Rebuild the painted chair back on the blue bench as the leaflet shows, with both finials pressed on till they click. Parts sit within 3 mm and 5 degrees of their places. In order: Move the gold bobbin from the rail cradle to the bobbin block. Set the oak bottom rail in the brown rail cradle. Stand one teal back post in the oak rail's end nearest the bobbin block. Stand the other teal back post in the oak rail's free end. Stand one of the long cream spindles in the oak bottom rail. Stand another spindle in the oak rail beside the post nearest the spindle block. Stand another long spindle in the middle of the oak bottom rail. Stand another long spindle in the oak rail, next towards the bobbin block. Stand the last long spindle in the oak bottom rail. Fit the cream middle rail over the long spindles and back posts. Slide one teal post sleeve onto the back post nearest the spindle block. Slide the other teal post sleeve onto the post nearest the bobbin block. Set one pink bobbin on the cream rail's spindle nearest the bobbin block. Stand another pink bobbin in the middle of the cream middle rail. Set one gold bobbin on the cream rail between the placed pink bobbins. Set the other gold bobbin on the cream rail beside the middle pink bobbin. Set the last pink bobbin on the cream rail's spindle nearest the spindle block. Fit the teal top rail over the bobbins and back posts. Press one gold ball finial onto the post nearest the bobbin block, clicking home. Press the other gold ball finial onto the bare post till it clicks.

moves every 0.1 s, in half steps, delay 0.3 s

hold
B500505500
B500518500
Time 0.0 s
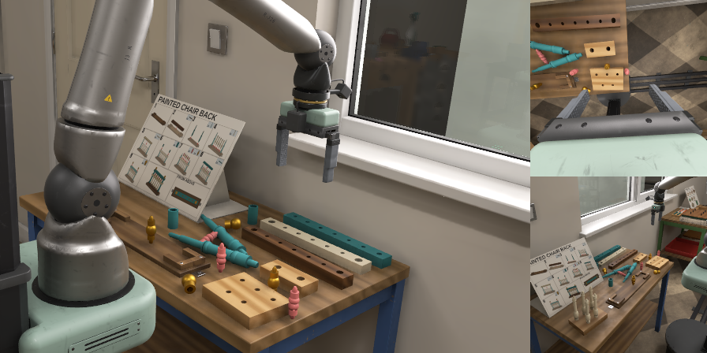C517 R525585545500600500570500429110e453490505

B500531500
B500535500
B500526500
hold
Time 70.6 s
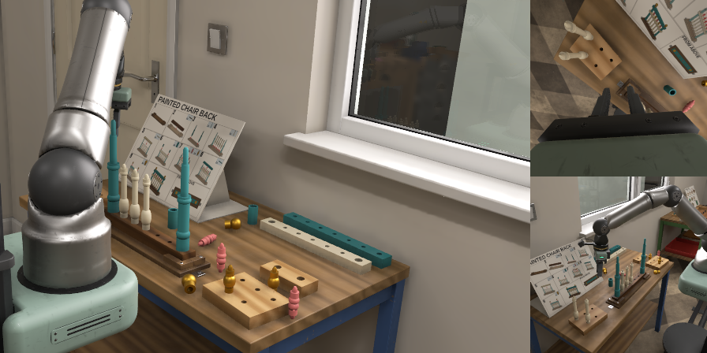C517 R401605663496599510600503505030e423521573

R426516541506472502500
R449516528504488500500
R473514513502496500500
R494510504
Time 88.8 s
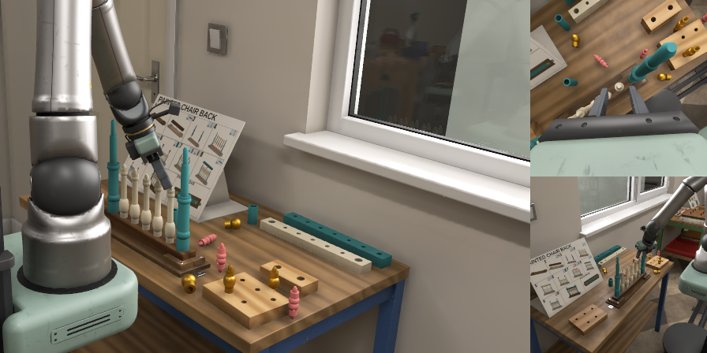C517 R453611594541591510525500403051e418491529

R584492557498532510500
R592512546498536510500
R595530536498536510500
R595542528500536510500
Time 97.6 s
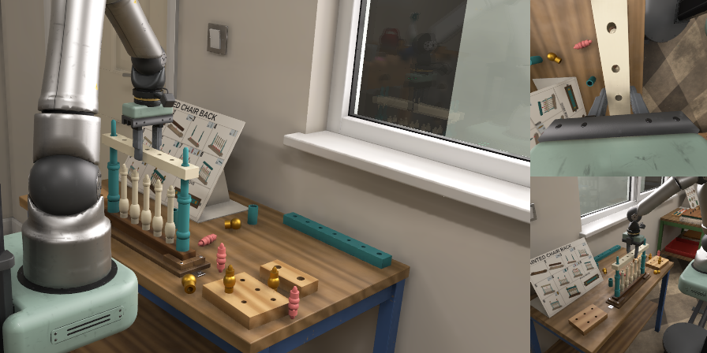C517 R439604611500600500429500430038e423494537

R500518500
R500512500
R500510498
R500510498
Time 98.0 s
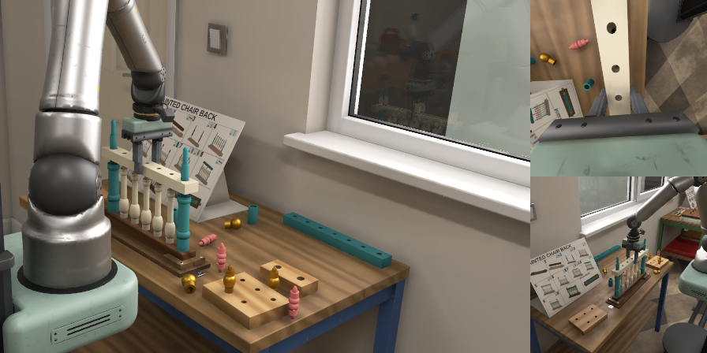C517 R439612611500600500429500430038e423496542

R500510500
hold
hold
hold
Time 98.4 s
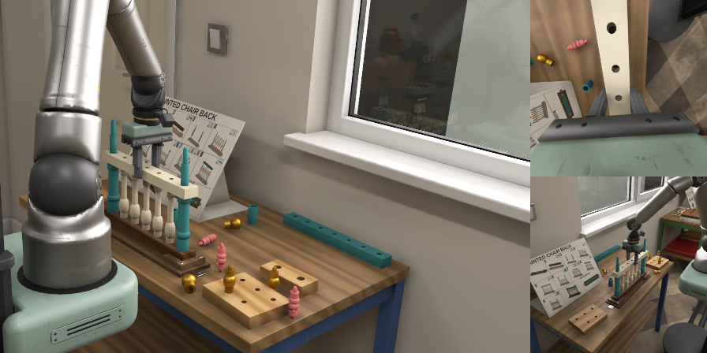C517 R439614611500600500429500430038e423497544

hold
R500500500500500500510
R500500500500500500508
hold
hold
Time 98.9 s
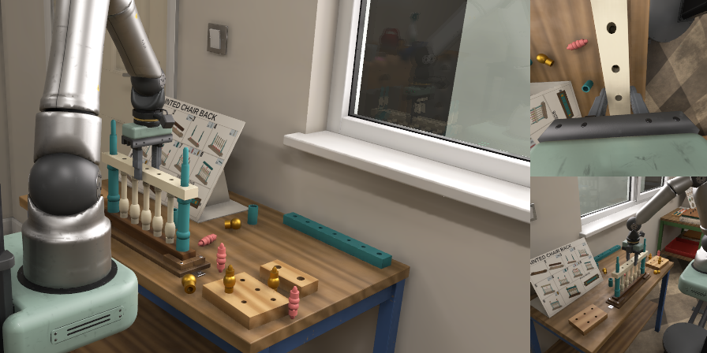C517 R439615611500600500429500430040e423497544

R500496500
R500486500
R500474500
R500464500
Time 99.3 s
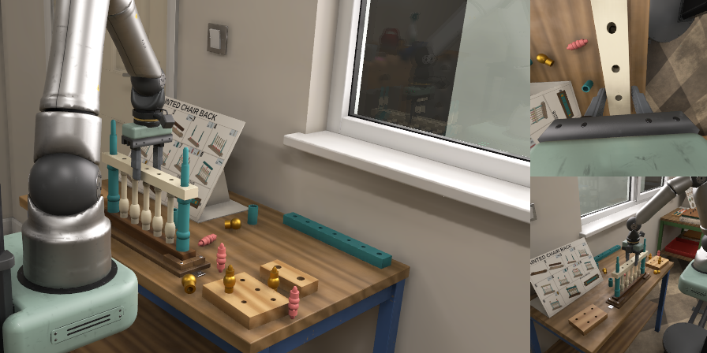C517 R439615611500600500429500430046e423497544

R509462516498500500492
R524468543
R537492566496500504500
R543518580494502506500
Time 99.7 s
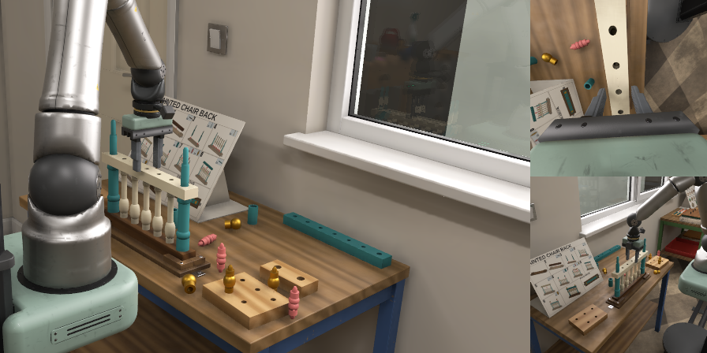C517 R439608612500600500429500430046e423496541

R541546580494502504500
R529574567
R520592553502500500500
R510600544506498496500
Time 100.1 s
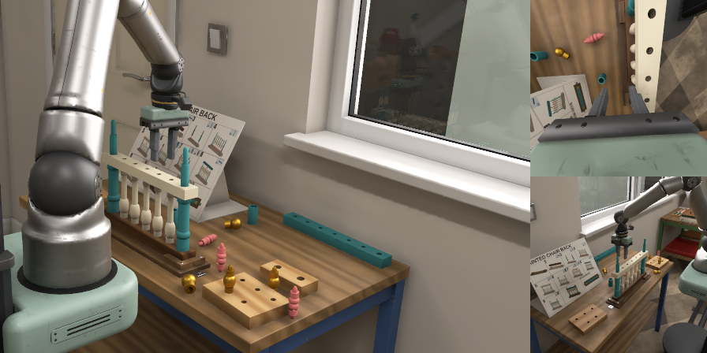C517 R447609627497600496428496431038e426502552

R507598534508498494500
R501590520
R502570508504500498500
R500542504
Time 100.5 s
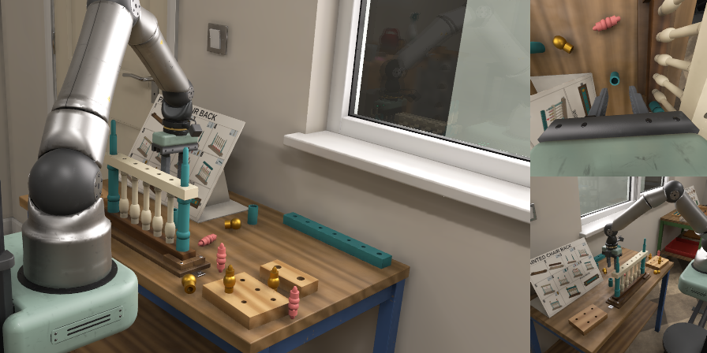C517 R451629638499600497429497430038e429515568

R500520500
R500508500
hold
hold
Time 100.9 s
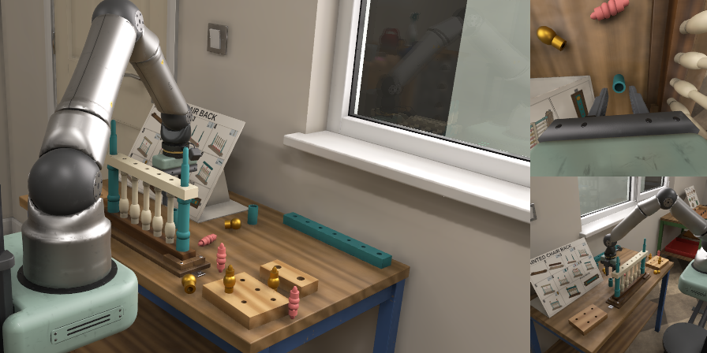C517 R451642640500600500429500430038e429523575

hold
R500508500
R500518500
R500530500
R500536500
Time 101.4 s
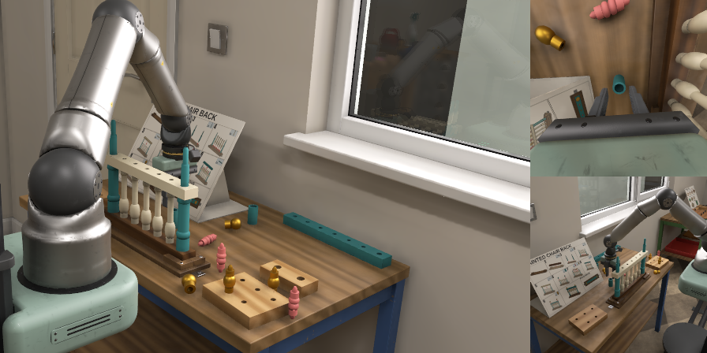C517 R451642640500600500429500430038e429524576

R500534500
R500524500
hold
R500502500500500500462
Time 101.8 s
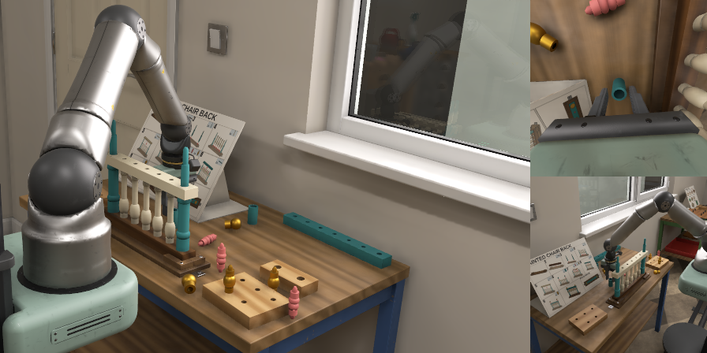C517 R451649640500600500429500430038e430527578

hold
R500500500
hold
hold
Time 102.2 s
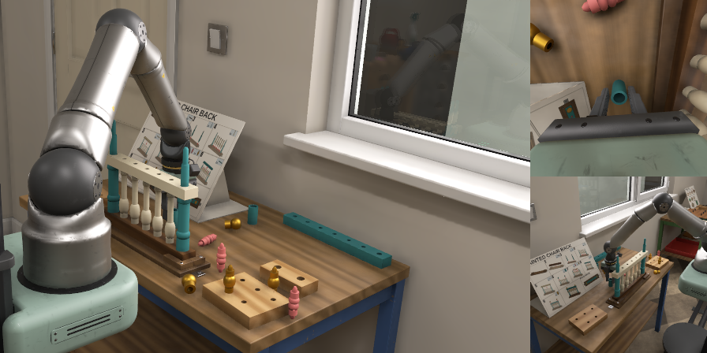C517 R451651640500600500429500430026e430529579

R500494500
R500488500
R500474500
R498460500500496500500
R494436500500486500500
R490418502500474500500
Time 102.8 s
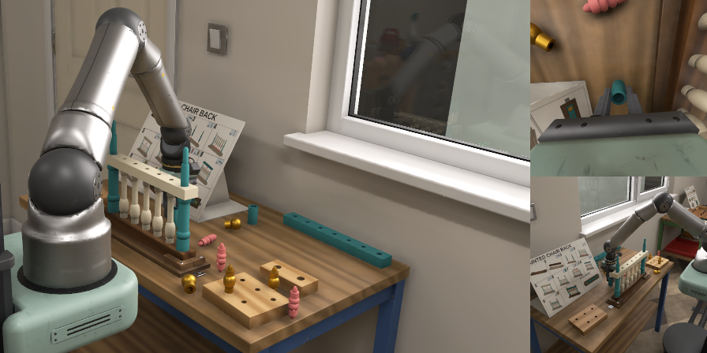C517 R451650640500600500429500430026e430528579

R480408501498462500500
R472406501498452500500
R468404497498448500500
R468404491498448502500
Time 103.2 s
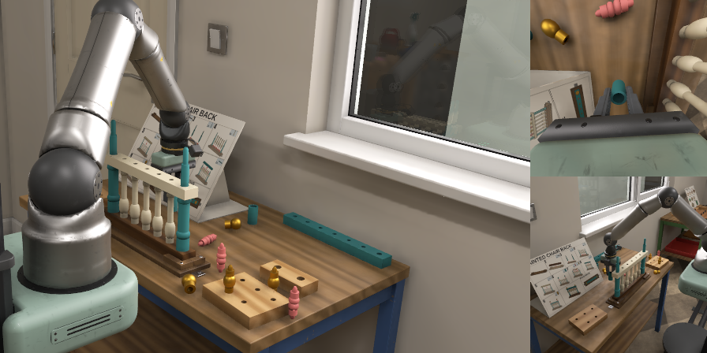C517 R450637640500600500436500423026e429520573

R466404489498448502500
R466406489498448502500
R462408490500450500500
R456410490500450500500
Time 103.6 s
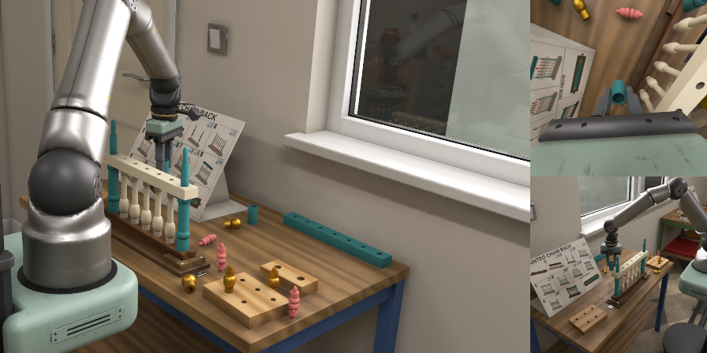C517 R444615639500600499470499405026e428511563

R446414492500448500500
R440420496502448500500
R432430499502452500500
R426446503500458500500
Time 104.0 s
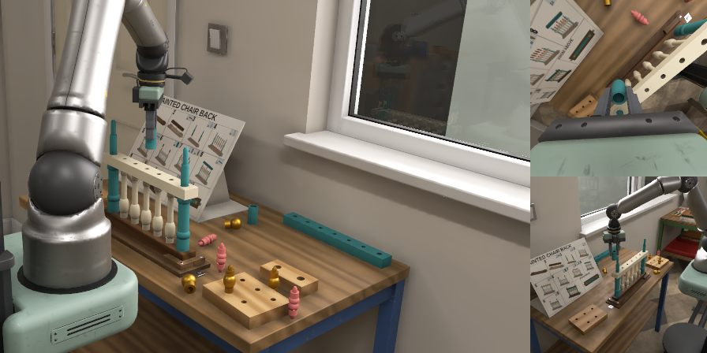C517 R435595637500600499509499400026e427503554

R432470505500474500500
R448488504500488502500
R472502503
R492508502
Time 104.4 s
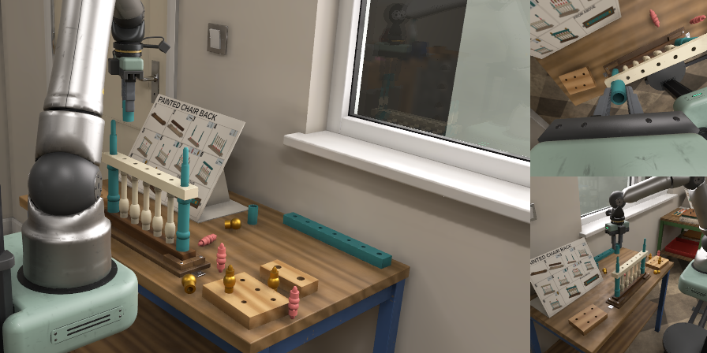C517 R420579636501600500545500410026e424500549

R500508500500500500500
hold
hold
hold
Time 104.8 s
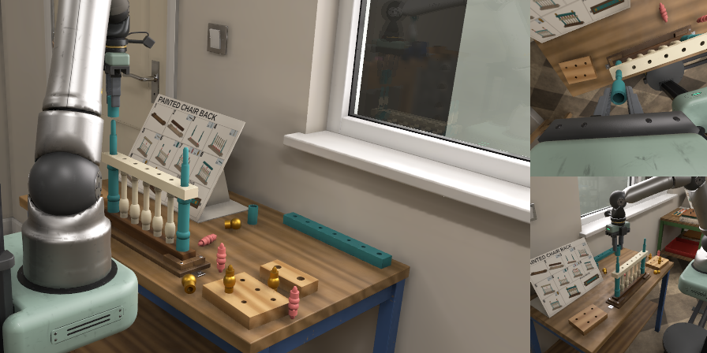C517 R413579637500600500549500413026e422500549

R500512500
R500526502
R500536502
R500538500
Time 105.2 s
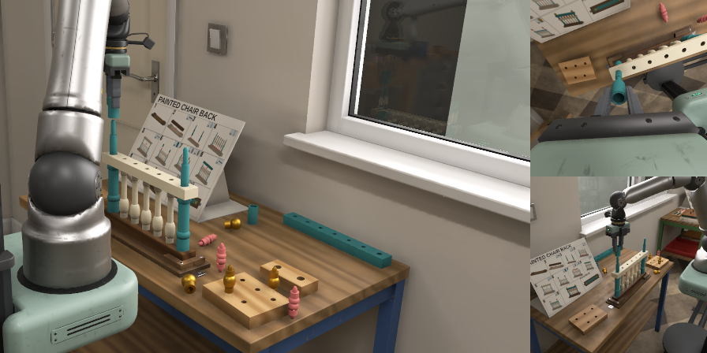C517 R413579637500600500550500413026e422500549

R500534500
R500530500
R500524500
R500520500
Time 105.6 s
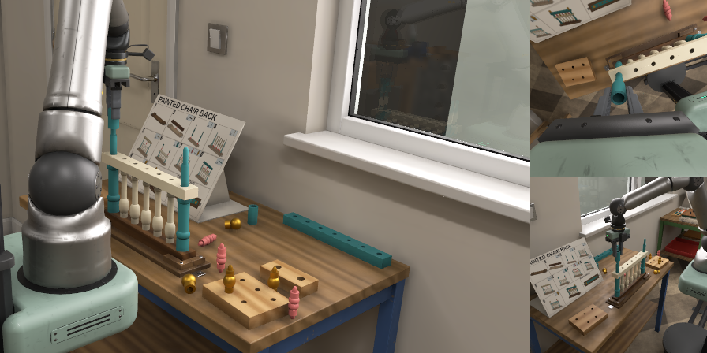C517 R413587637500600500550500413026e422501551

R500526500
R500532500
R500536500
R500536498
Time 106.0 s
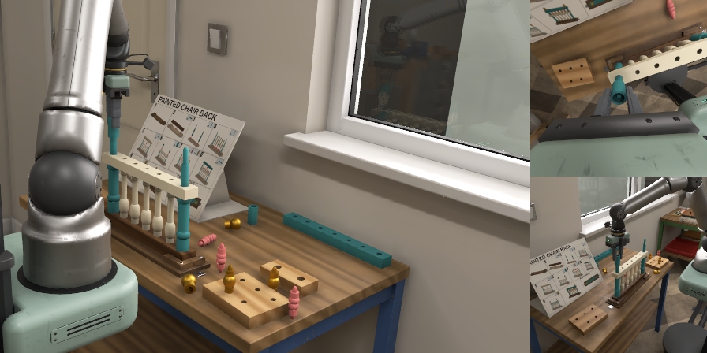C517 R413592637500600500550500413026e422502553

R500532500
R500522500
R500514500
R500508500
